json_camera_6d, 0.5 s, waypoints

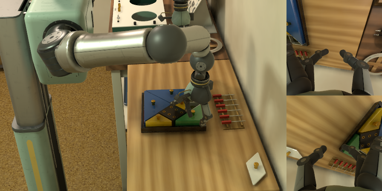R 181 76 1542, -1 80 60, -60 -49 63, 41, tips 0 -30 144, 23 101 131, 0 28 146, -23 100 131. L 162 -224 1934, 4 91 41, 1 -41 91, 29, tips 0 24 145, 23 -103 129, 0 -23 146, -23 -97 134. Camera 1036, -4 -83 -55
{"right": {"position": [0.181, 0.076, 1.542], "rotation": [-0.800, 0.357, -0.482, -0.600, -0.487, 0.635], "gripper": 0.041, "thumb": [0.000, -0.030, 0.144], "index": [0.023, 0.101, 0.131], "middle": [0.000, 0.028, 0.146], "ring": [-0.023, 0.100, 0.131]}, "left": {"position": [0.162, -0.224, 1.934], "rotation": [-0.999, 0.032, 0.030, 0.014, -0.407, 0.913], "gripper": 0.029, "thumb": [0.000, 0.024, 0.145], "index": [0.023, -0.103, 0.129], "middle": [0.000, -0.023, 0.146], "ring": [-0.023, -0.097, 0.134]}}

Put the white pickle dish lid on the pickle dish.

{"right": {"position": [0.328, 0.135, 1.443], "rotation": [-0.987, 0.126, -0.097, -0.155, -0.630, 0.761], "gripper": 0.041, "thumb": [0.000, -0.030, 0.144], "index": [0.023, 0.103, 0.129], "middle": [0.000, 0.028, 0.146], "ring": [-0.023, 0.103, 0.129]}, "left": {"position": [0.162, -0.224, 1.934], "rotation": [-0.999, 0.032, 0.030, 0.015, -0.408, 0.913], "gripper": 0.029, "thumb": [0.000, 0.024, 0.145], "index": [0.023, -0.102, 0.130], "middle": [0.000, -0.023, 0.146], "ring": [-0.023, -0.101, 0.130]}}
